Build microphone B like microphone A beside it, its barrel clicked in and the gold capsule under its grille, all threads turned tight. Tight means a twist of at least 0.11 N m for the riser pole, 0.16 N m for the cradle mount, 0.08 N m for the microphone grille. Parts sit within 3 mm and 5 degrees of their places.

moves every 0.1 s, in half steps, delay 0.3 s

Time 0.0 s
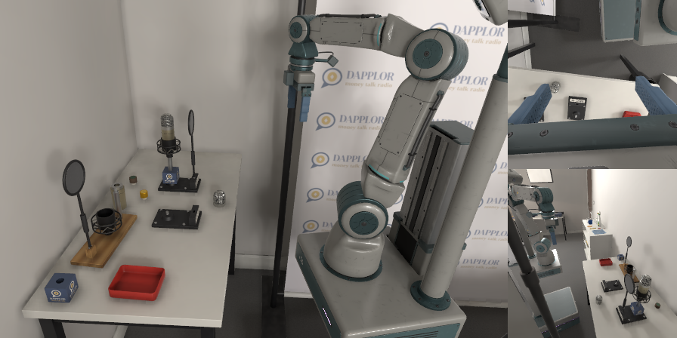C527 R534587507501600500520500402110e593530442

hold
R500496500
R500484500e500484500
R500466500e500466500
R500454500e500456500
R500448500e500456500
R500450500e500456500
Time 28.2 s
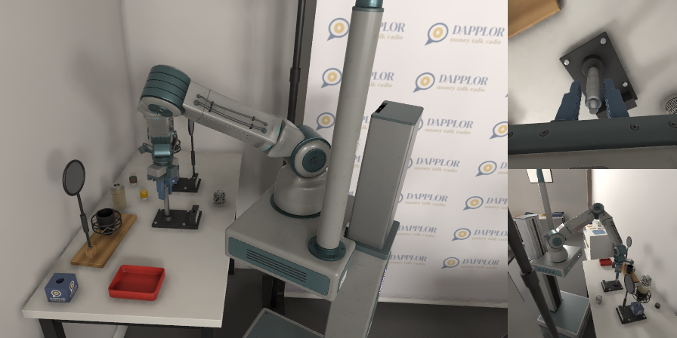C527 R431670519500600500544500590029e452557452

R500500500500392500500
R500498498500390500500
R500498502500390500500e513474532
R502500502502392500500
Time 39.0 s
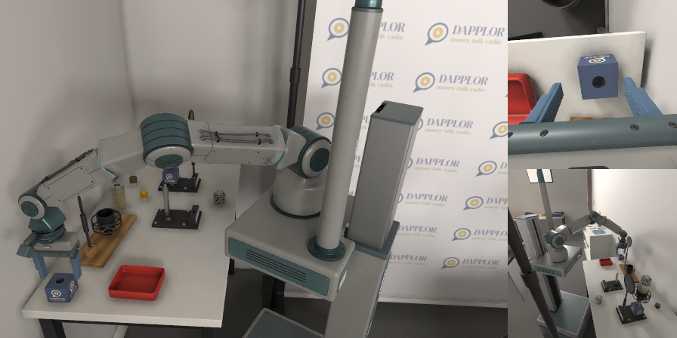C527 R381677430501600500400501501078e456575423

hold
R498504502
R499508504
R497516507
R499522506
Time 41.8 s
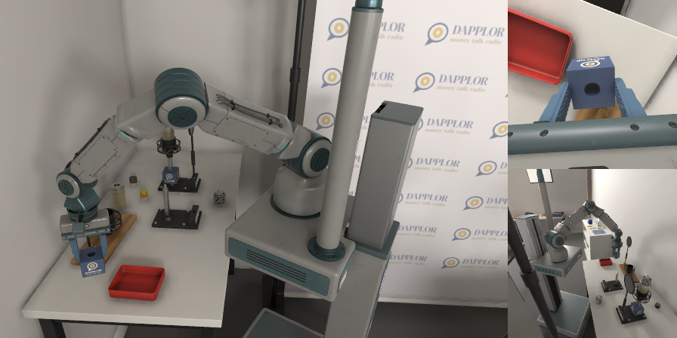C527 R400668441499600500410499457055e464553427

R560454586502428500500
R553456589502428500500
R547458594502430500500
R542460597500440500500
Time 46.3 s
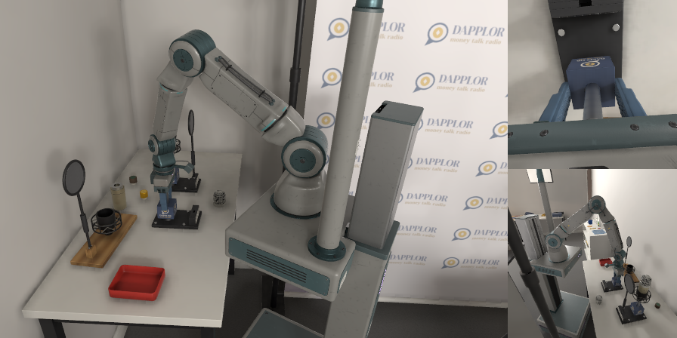C527 R431678519500600500498500400055e462543490

hold
hold
R500494500
R500482500
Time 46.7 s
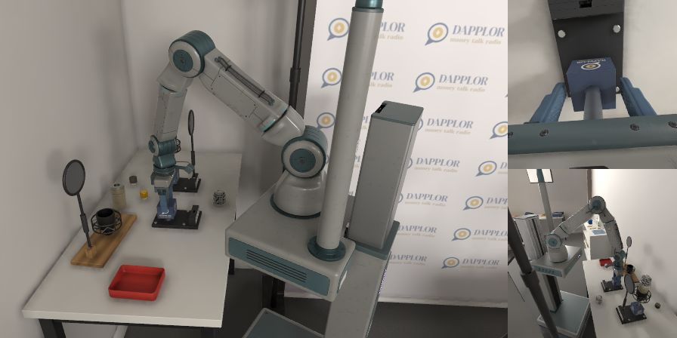C527 R431679519500600500498500400070e462543490

R489466494500494500500
R469458483500484500500
R451460469500464500506
R437468459500442500500
R430476456500426500500
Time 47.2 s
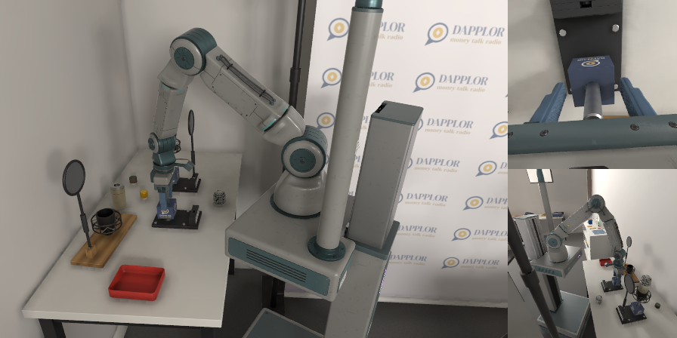C527 R430676518500600500500500400070e463541488

R428480457500420500500
R428484457500420500500
R428486457500420500500
R428488457500420502500e483522495
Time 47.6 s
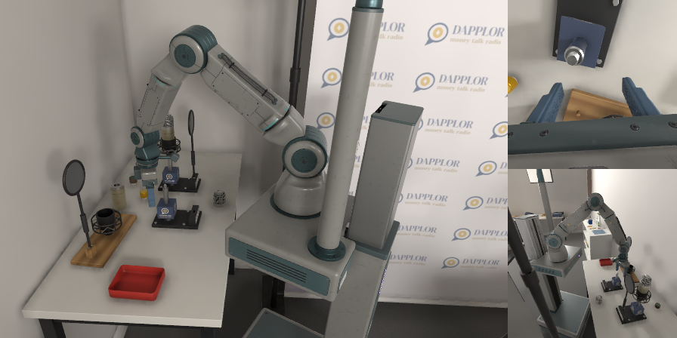C527 R418668511500600500537500407076e463540484

R428492457500420502500
R430498456500430500500
R437506461500446500500
R451510471500466502500
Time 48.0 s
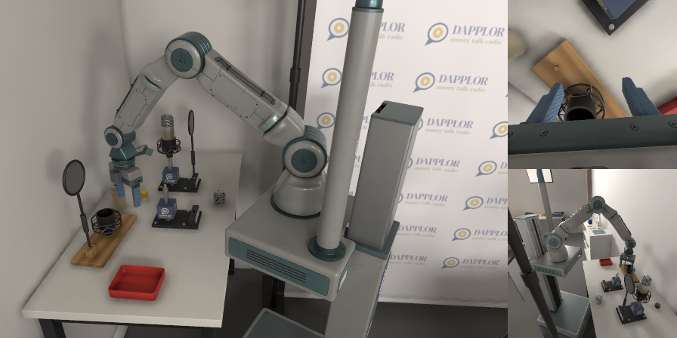C527 R403665502500600500583500444076e460543483

R471514482500484502500
R489512492
R498508498
hold
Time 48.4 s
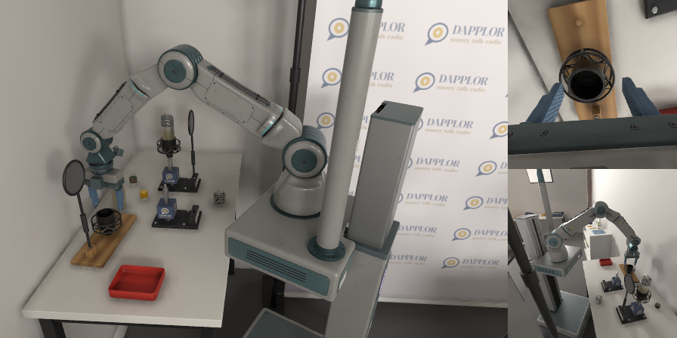C527 R389666494500600501598500482076e455551482

hold
R500502500
R500508500
R500514498
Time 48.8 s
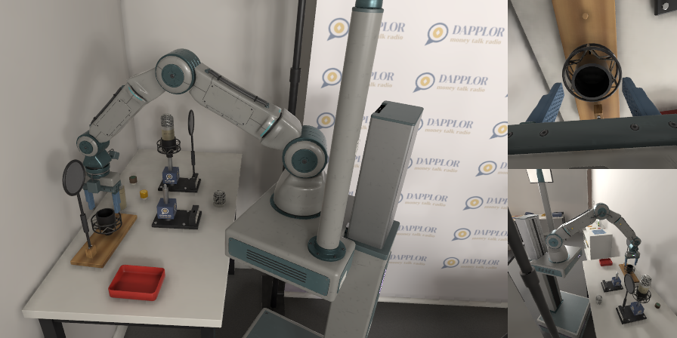C527 R388668493500600500599500484076e454553482

R498520498
R500524498
R500526500
R500516500
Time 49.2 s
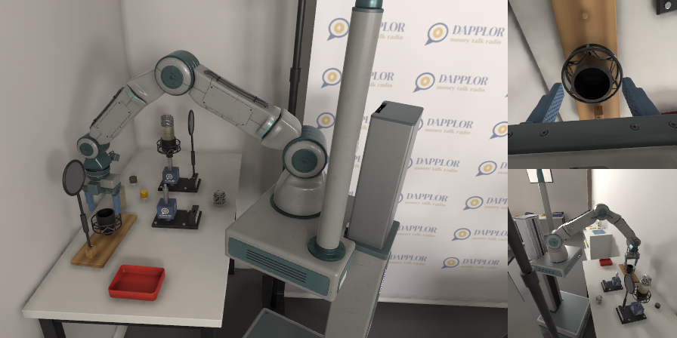C527 R388670493500600500599500484076e453554482

hold
hold
R502500502500500500473
hold
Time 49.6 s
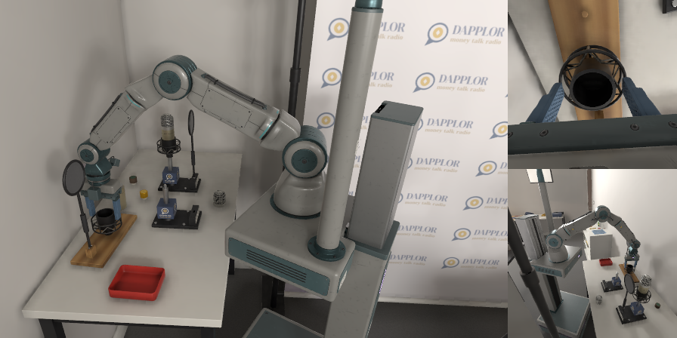C527 R387674493500600500599500484076e452557482

hold
R500500500
R500500500500500500491
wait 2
R500488500
R502470502500498500500
R509444505500490500500
